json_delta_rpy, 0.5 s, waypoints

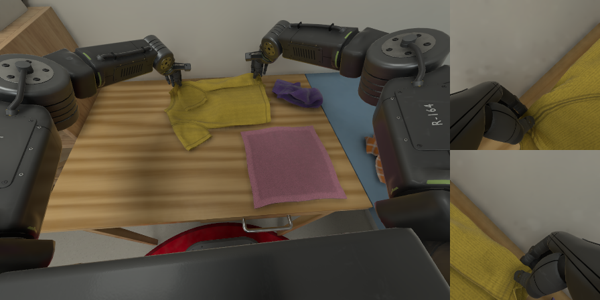R 719 -185 846, 0 1 -100, 100 5 0, 0, tips 16 38 102, 18 50 106, 6 47 105, -10 40 102, -23 41 92. L 721 114 824, 1 0 -100, -100 6 -1, 0, tips 18 -43 100, 16 -54 106, 3 -41 103, -10 -42 102, -24 -43 92. Base. Head -6 57. Camera 124 -7 1264, 53 -5 -84, -10 -100 0

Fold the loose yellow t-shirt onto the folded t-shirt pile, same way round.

{"right": {"position": {"x": 5.1, "y": -0.7, "z": -9.8}, "thumb": {"thumb_x": 2.5, "thumb_y": 28.0, "thumb_z": -18.0}, "index": {"index_x": -2.1, "index_y": -24.1, "index_z": -11.7}, "middle": {"middle_x": -1.6, "middle_y": -11.9, "middle_z": -6.2}, "little": {"little_x": -0.8, "little_y": 0.9, "little_z": 0.0}}, "left": {"position": {"x": 6.4, "y": 0.1, "z": -17.2}, "rotation": {"roll": 0.0, "pitch": 0.0, "yaw": 0.3}, "thumb": {"thumb_x": 0.8, "thumb_y": -23.1, "thumb_z": -15.1}, "index": {"index_x": 0.9, "index_y": 25.6, "index_z": -10.7}, "middle": {"middle_x": 0.8, "middle_y": 6.0, "middle_z": -3.5}, "ring": {"ring_x": 0.0, "ring_y": -0.1, "ring_z": 0.1}, "little": {"little_x": 0.1, "little_y": -0.9, "little_z": 0.0}}, "base": {"forward": 0.6, "left": -0.2, "turn_left": 0.0}, "head": {"pan": 0.0, "tilt": -0.1}}
